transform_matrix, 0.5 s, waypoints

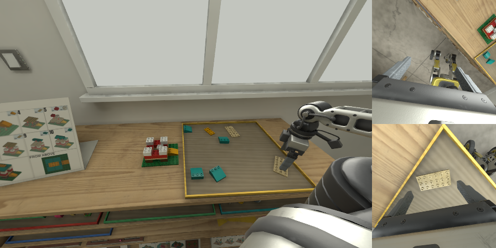R 179 -567 60, 0 0 -100, -39 92 0, 110. L 338 221 397, 0 0 -100, 0 -100 0, 110. Base. Head -33 35. Camera 114 -48 459, 69 -45 -57, -54 -84 0
right matrix: -0.921 -0.389 0.000 0.179 -0.389 0.921 -0.004 -0.567 0.002 -0.004 -1.000 0.060; gripper: 0.110
left matrix: 1.000 0.000 0.001 0.338 0.000 -1.000 0.000 0.221 0.001 0.000 -1.000 0.397; gripper: 0.110
base: 0.000 0.000 0.000
head: -0.576 0.610

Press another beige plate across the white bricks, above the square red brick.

right matrix: -0.921 -0.389 0.000 0.178 -0.389 0.921 -0.004 -0.565 0.002 -0.004 -1.000 0.020
